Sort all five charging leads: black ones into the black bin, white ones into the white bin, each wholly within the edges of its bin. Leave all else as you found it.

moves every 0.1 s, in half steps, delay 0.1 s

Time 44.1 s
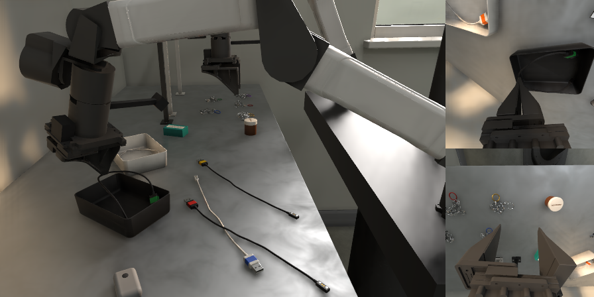C523 R508560495499600499494499400075 L444570383466594508573531440000

L502558496498498492500
L504548494498498492500
L504542494498498494500
L502530494498498496500
hold
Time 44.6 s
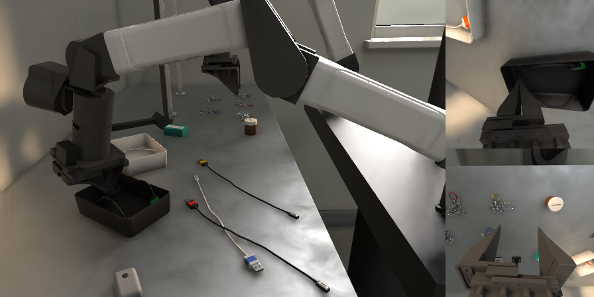C523 R508560495499600499494499400075 L445579383471595507575527440000

hold
hold
hold
hold
L504522496498498496524
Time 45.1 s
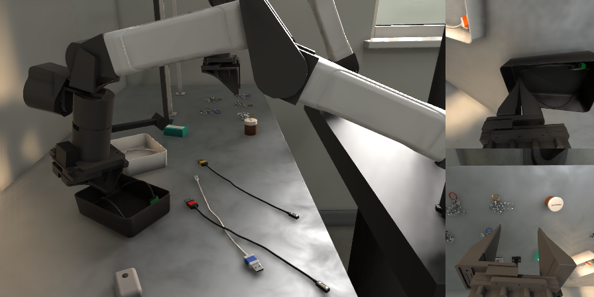C523 R508560495499600499494499400075 L445579383470595507575528440000

hold
L502520494
hold
L502510496
L500478498500498502500
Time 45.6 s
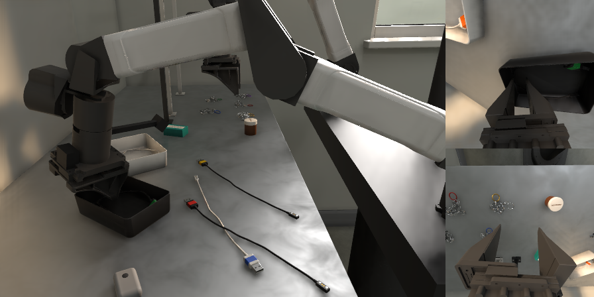C523 R508560495499600499494499400075 L445580383471596507575527440024

L498446502500500508500
L496412506502500514500
L496388508502500516500
L494390508504500516500
L496412508502500512500
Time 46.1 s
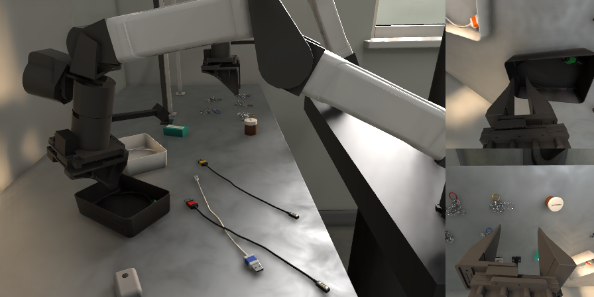C523 R508560495499600499494499400075 L445571383467594507574530440024

L496440508502500510500
L498462506
hold
hold
L514488504496510500503
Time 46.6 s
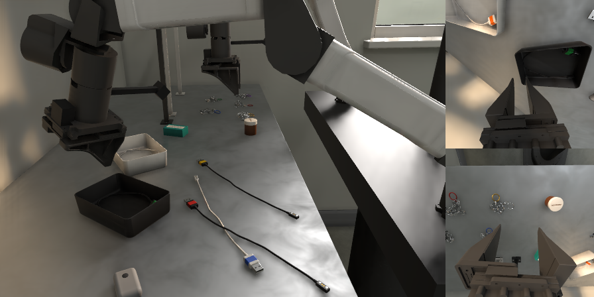C523 R508560495499600499494499400075 L444562384463593508572534440024

L530492506492520498500
L546494508486534496500
L560494512484544496500
L568494514480554496500
L576494514478562496500
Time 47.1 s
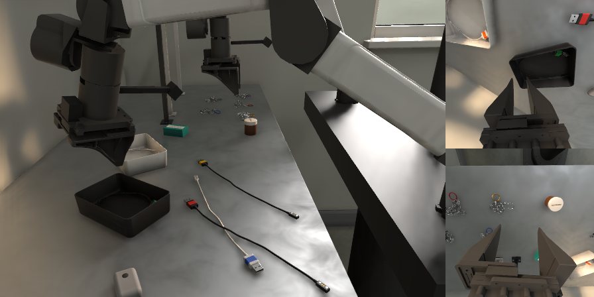C523 R508560495499600499494499400075 L451562385467594508562528427027

L576494516478566496500
L576496516480566496500
L576496518482568496500
L576496516482568496500
L576496516482570496500
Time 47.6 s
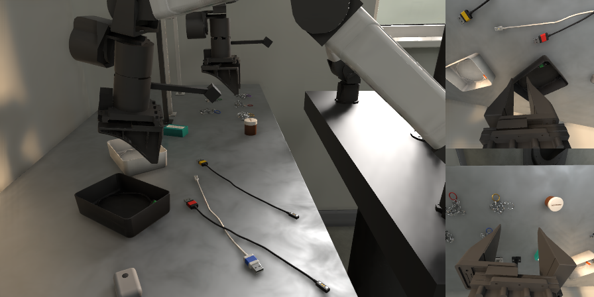C523 R508560495499600499494499400075 L468564389477597507523513403027

L574496516484570496500
L574496516484572496500
L574498516486572496500
L574498516488574494500
L576498516488574494500
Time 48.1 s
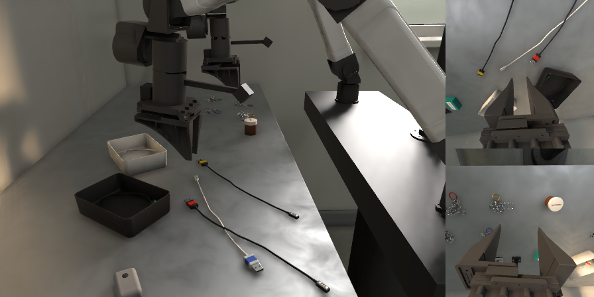C523 R508560495499600499494499400075 L485565392487599505472501404027

L574500516488574494500
L572504516490572496500
L558516514492564498500
L546526512494552498500
L530538508496536498500
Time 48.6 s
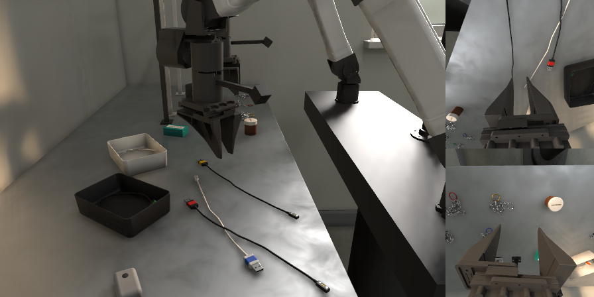C523 R508560495499600499494499400075 L500567396495600502427498431027

L520540506498522498500
L510528502498512500500
hold
hold
hold
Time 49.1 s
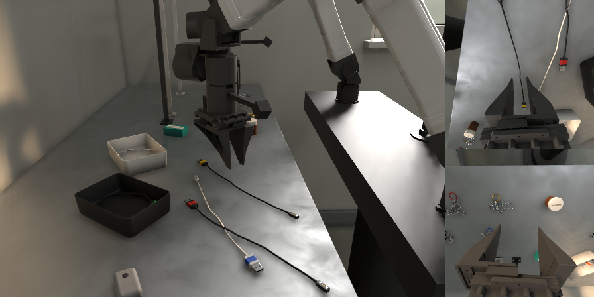C523 R508560495499600499494499400075 L504573397496600501417498444027

L504526496498502498500
L502542496
L502554494496502496500
L502556494
L504552494
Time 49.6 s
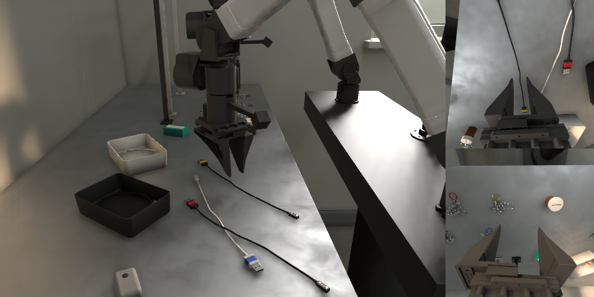C523 R508560495499600499494499400075 L504578397497600501417498444027

L504544494
L504534494
L502530496
L502528496
L504524494
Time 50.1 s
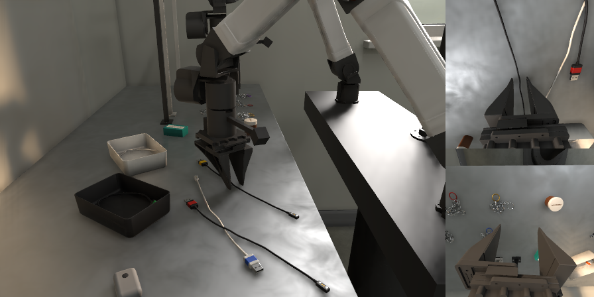C523 R508560495499600499494499400075 L504584397497600501417498444027

L504526494498500498473
hold
hold
hold
hold
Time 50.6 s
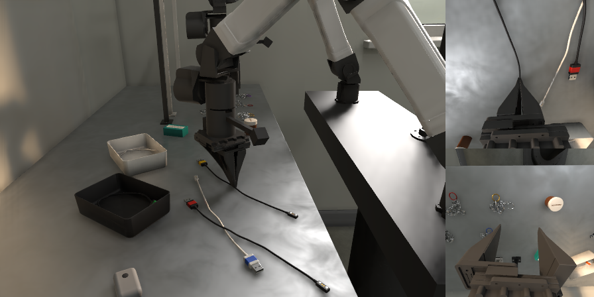C523 R508560495499600499494499400075 L503584397496600501417497444000

hold
L508518494
L502486498500500498500
L498446500504498502500
L498400502504494504500
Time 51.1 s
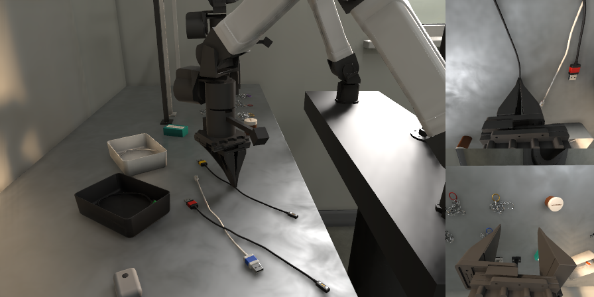C523 R508560495499600499494499400075 L504584397497600500417498444000

L494364504508488506500
L492352506508480510500
L494362504510472510500
L496392500508464508500
L496418496508456506500
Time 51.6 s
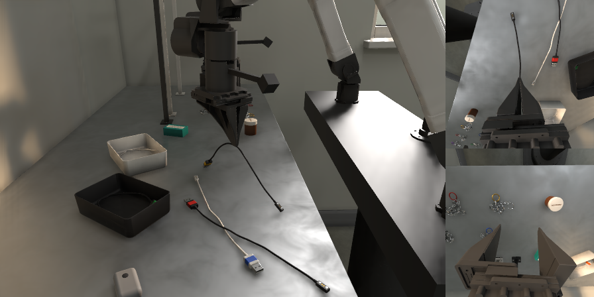C523 R508560495499600499494499400075 L504560397494600503424497435000

L494438494510450506500
L490444492512444506500
L484434488514440508500
L476422484514436508500
L470414480514434508500
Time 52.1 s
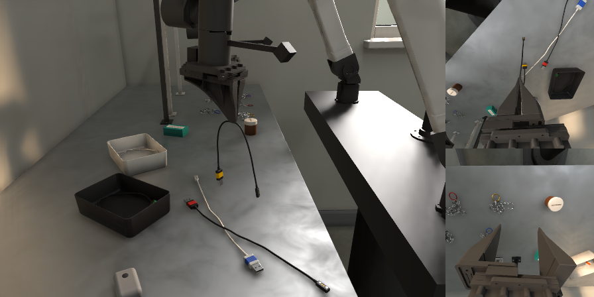C523 R508560495499600499494499400075 L502548395489599505455500411000

L464416476514432508500
L454434470516428506500
L444458466516426504500
L430478460516424504500
L418494455516424504500
